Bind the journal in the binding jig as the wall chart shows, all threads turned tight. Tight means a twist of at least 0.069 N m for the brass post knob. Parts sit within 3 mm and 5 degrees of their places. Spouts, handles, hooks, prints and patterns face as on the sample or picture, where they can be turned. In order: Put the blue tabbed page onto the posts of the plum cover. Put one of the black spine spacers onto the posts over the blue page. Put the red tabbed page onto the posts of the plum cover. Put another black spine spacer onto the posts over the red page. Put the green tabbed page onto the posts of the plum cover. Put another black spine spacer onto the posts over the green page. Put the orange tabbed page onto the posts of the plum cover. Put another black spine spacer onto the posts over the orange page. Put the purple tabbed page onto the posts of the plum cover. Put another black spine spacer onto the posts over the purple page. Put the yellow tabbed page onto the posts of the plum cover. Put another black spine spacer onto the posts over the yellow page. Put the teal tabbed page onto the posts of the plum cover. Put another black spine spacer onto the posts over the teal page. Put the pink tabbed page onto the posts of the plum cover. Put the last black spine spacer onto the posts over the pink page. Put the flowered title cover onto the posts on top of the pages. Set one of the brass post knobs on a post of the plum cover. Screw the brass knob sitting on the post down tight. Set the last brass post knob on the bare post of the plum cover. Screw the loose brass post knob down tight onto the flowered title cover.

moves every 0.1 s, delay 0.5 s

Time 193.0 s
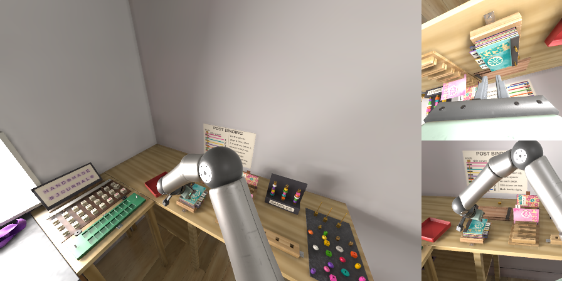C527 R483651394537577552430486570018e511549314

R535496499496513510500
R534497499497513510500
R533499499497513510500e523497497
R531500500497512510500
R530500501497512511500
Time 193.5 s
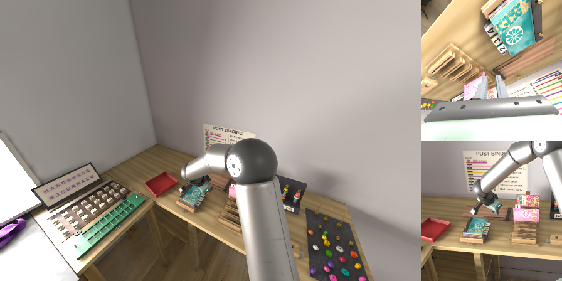C527 R505647392532587537453481586018e525542309

R528500500498513511500
R527500500498513511500
R525501501498513512500
R525502501498513512500
R524502500498513512500
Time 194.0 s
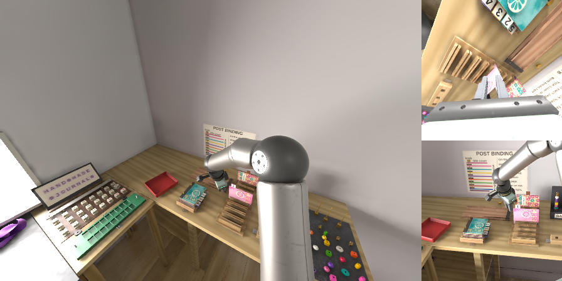C527 R521646392523594526476479595018e537541307

R521502501498513512500
R520502501498512513500
R519503501498512513500
R518503501498512512500
R516503502499512512500
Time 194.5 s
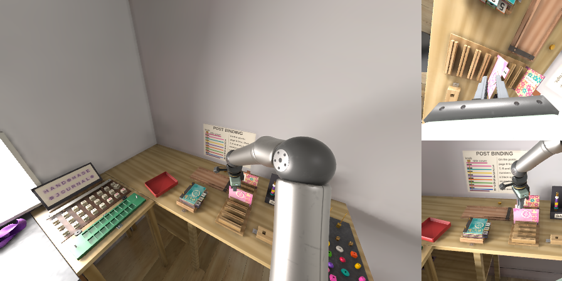C527 R537647392505598518509482598018e548541306

R514503502499511512500
R512502501499510511500
R509502501499508508500
R505501501500505505500
R502500501500502502500
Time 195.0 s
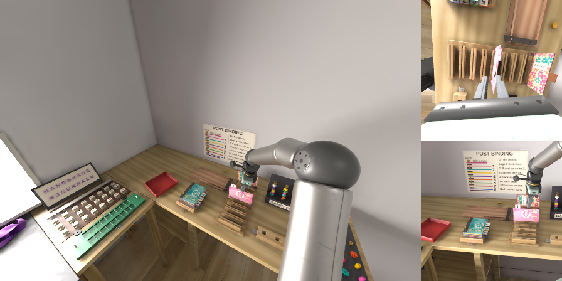C527 R547648393486598516535490593018e559544307

hold
hold
hold
hold
R500504500
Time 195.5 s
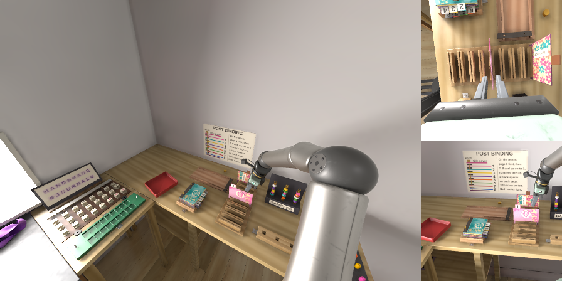C527 R551649394475595517547497588018e565546306

R500508500
R500514500
R500518500
R501519501
R501517501
R500512500
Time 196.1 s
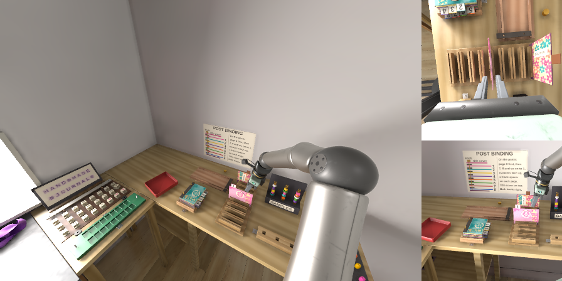C527 R551651394475595517547497588018e566547307

R500507500
hold
hold
R500500500500500500482
hold
